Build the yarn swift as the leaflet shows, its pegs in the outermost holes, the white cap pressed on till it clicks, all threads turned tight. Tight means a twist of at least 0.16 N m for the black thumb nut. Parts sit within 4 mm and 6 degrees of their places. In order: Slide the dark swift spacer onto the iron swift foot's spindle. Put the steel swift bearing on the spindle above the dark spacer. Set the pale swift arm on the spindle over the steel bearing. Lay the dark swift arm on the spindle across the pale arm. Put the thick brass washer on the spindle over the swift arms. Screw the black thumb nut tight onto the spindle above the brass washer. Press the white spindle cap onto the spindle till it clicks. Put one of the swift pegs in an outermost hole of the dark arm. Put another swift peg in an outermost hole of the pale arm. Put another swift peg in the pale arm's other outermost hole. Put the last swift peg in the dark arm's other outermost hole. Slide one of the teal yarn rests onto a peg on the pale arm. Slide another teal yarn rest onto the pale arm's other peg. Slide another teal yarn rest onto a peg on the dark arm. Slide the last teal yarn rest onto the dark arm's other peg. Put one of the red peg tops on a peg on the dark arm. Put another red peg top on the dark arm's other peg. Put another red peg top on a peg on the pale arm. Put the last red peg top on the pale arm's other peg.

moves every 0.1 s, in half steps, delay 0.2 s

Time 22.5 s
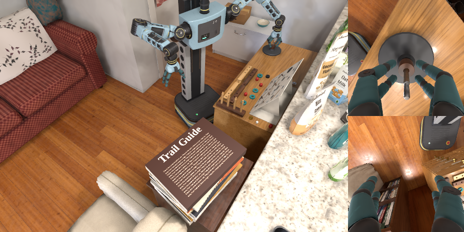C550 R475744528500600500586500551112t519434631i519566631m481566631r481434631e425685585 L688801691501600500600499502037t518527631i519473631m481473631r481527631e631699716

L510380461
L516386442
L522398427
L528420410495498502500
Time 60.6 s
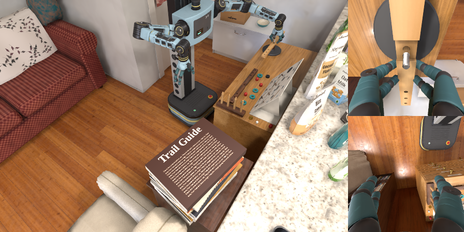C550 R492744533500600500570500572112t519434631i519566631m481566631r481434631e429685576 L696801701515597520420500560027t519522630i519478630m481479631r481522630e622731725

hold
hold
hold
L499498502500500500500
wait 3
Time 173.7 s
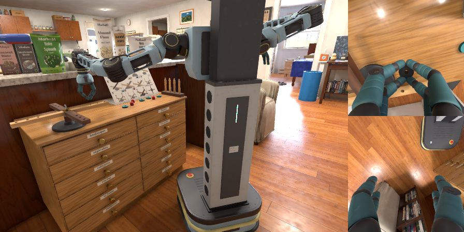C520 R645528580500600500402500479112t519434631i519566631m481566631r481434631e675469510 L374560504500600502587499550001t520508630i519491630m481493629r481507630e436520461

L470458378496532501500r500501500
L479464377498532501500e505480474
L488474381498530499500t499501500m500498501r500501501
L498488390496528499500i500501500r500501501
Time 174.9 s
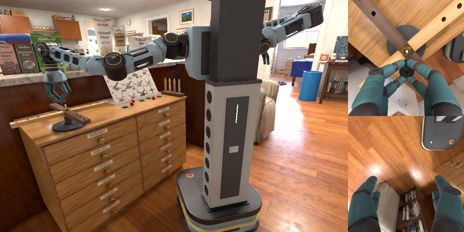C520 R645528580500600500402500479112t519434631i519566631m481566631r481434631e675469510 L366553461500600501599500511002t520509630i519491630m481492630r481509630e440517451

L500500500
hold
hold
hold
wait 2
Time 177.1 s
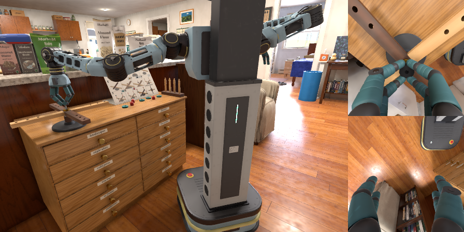C520 R645528580500600500402500479112t519434631i519566631m481566631r481434631e675469510 L365558469500600500599500511002t520508630i519490630m481492630r481509630e439519454

hold
L502502501
L502508501
L502512499
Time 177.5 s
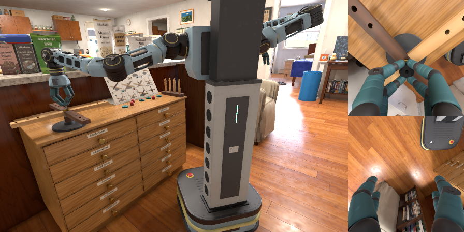C520 R645528580500600500402500479112t519434631i519566631m481566631r481434631e675469510 L365558469500600500599500511002t520508630i519490630m481492630r481509630e439519454

L501514498
L500512500
L502508501500506500500
L502504501500542500500
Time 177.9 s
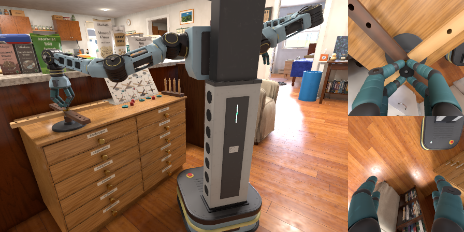C520 R645528580500600500402500479112t519434631i519566631m481566631r481434631e675469510 L365561469500600500599500511002t520508630i519490630m481492630r481509630e439519454

L502500501500582500500e501488490
L501498502500610500500
L502498501500618500500
L502498501501620498500
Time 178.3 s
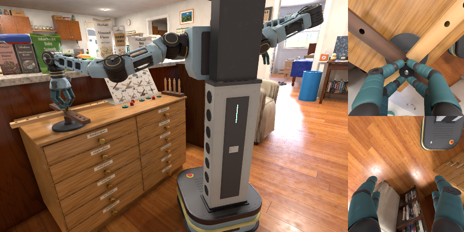C520 R645528580500600500402500479112t519434631i519566631m481566631r481434631e675469510 L365562469500600500598500480003t520508630i519490631m481492630r481509630e439518453

L504498501501620498500
L504498501500620500500
L504498501500620500500e503488490
L504498501500620500500
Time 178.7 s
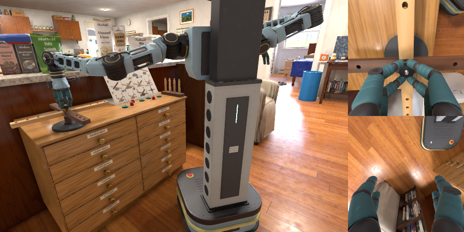C520 R645528580500600500402500479112t519434631i519566631m481566631r481434631e675469510 L365562469501600500557499418003t520508630i519490631m481492630r481509630e439516452

L504498501500620500500e501498498
L504498499500620500500
L504498499500620500500
L504498499500620500500
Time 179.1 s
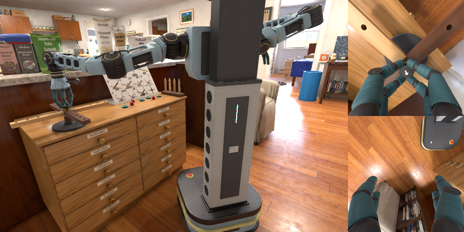C520 R645528580500600500402500479112t519434631i519566631m481566631r481434631e675469510 L365562469500600500486500401003t520509630i519490631m481492630r481509630e439516451

L505498497500620500500e500506500
L505498497500620500500
L503500497498620499500
L503498497498620499500
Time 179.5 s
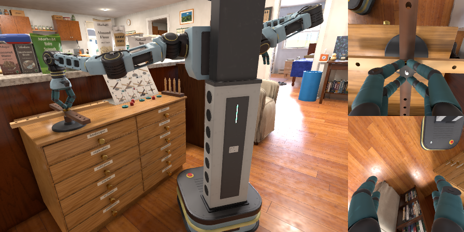C520 R645528580500600500402500479112t519434631i519566631m481566631r481434631e675469510 L366562469500600500422500438003t520509630i519490631m481492630r481510630e439516451

L503498497500612500500
L503498497500578500500
hold
hold
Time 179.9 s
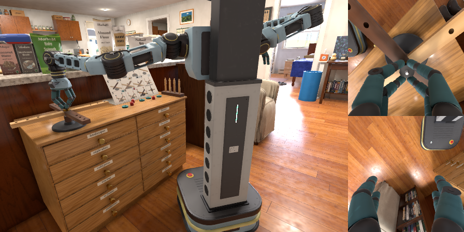C520 R645528580500600500402500479112t519434631i519566631m481566631r481434631e675469510 L366562469500600500400500505003t520509630i519490631m481492630r481510631e439515450

hold
hold
Lt499502500m500497500r500501500
Lt499506501i500496501m500493501r500505501
Lt499509501i500492501m500489501r500509501
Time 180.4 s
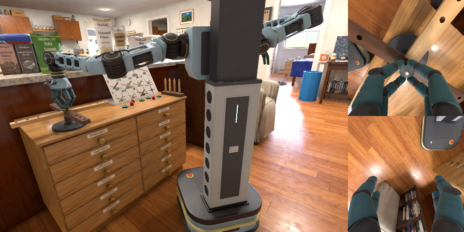C520 R645528580500600500402500479112t519434631i519566631m481566631r481434631e675469510 L366562469500600499401500515003t520509630i519490631m481492630r481510631e440515450

Lt499510501i500491501m500490501r500509501
Lt499508500i500493500m500493500r500509500
L500500500t499504500r500506500
L500500500t500501500r500502500
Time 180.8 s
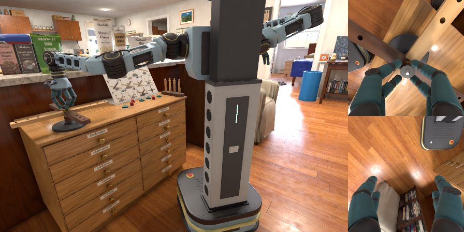C520 R645528580500600500402500479112t519434631i519566631m481566631r481434631e675469510 L366562469500600499401500514022t519520631i519482632m481482631r481519631e440515450

Lt500499500
L500498500r500499500
L498498499
L498498499500478500500
L500498500499434502500
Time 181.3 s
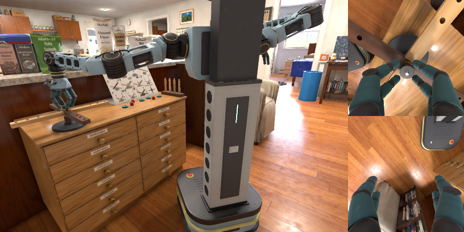C520 R645528580500600500402500479112t519434631i519566631m481566631r481434631e675469510 L366562469500600499401500514024t519520631i519480631m481480631r481521631e439515450

L502498501499396502500e499506502
L502500501499378502500
L500500500502374501500
L500500500502374501500
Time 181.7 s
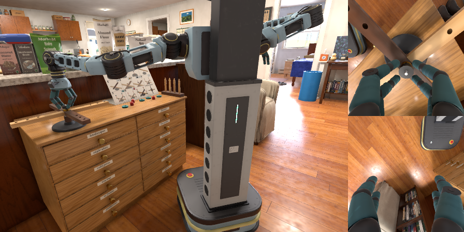C520 R645528580500600500402500479112t519434631i519566631m481566631r481434631e675469510 L366562469500600499404500471024t519520631i519480631m481480631r481520631e439516451

L501498498500374500500
L502498499500374500500e500508506
L502498499499372502500
L502500501499372502500
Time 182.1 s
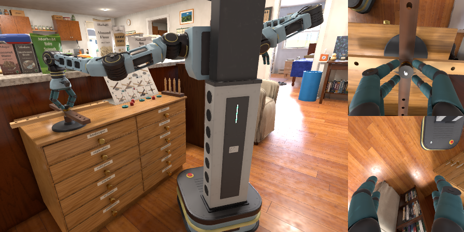C520 R645528580500600500402500479112t519434631i519566631m481566631r481434631e675469510 L365562469500600499453499412024t519520631i519480631m481480631r481520631e439518453

L502500501500374500500
L500500500500374500500
L500498500500374500500e500508508
L502498499499372502500
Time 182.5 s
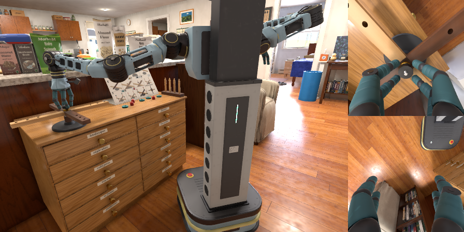C520 R645528580500600500402500479112t519434631i519566631m481566631r481434631e675469510 L365562469500600499531499405024t519520631i519480631m481480631r481520631e439520454

L502498499499372502500
L502500501499374502500
L500500500500374500500
L500500500500374500500
